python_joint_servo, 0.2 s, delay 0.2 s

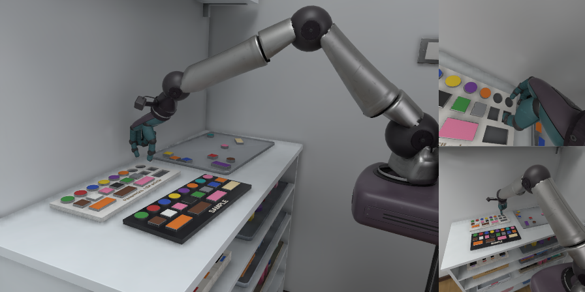R joints -27 49 -9 67 -18 32 39, 715 225 60, 0 0 -100, 100 -7 0, 22, tips 15 21 124, 15 72 125, 6 43 74, -10 40 66, -22 39 59. Torso joints 574. Base. Camera 36 931 362, 50 -83 -27, -85 -53 5
arm.servo_j([-0.466, 0.860, -0.152, 1.161, -0.309, 0.558, 0.683])
arm.gripper.move(0.022)
arm.move_thumb(0.015, 0.021, 0.124)
arm.move_index(0.015, 0.072, 0.125)
arm.move_middle(0.006, 0.043, 0.074)
arm.move_ring(-0.010, 0.040, 0.066)
arm.move_little(-0.022, 0.039, 0.059)
torso.move(0.574)
base.move(0.000, 0.000, 0.000)

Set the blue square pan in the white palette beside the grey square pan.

arm.servo_j([-0.112, 0.801, 0.221, 1.277, -0.258, 0.440, 0.121])
arm.move_middle(0.006, 0.044, 0.074)
arm.move_ring(-0.010, 0.041, 0.066)
arm.move_little(-0.021, 0.039, 0.059)
